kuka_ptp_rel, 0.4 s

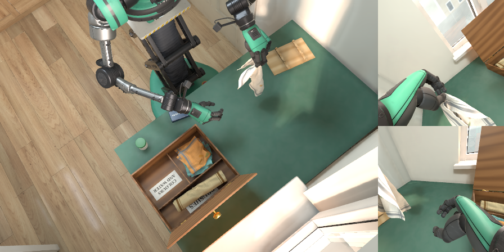R joints 22 29 -24 99 57 -52 31, 516 -68 954, -5 70 -71, 100 9 2, 31, tips 16 24 124, 24 70 126, 6 70 126, -10 40 66, -21 39 60. L joints 44 20 -25 117 16 -95 28, 533 121 1149, 29 -2 -96, -96 8 -29, 0, tips 16 -43 122, 23 -57 125, 6 -56 124, -10 -43 56, -22 -41 51. Torso joints 336. Base. Camera 962 -348 2203, -34 11 -93, 58 81 -12

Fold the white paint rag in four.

R: PTP_REL {A1 -1.78, A2 1.13, A3 0.69, A4 3.20, A5 -0.56, A6 0.02, A7 1.17}
R: GRIP(30.6)
L: PTP_REL {A1 -0.52, A2 0.34, A3 0.08, A4 2.91, A5 -0.26, A6 -1.66, A7 0.65}
L: GRIP(0.3)
SET_base({forward 3.8, left 0.4, turn_left 0.01})
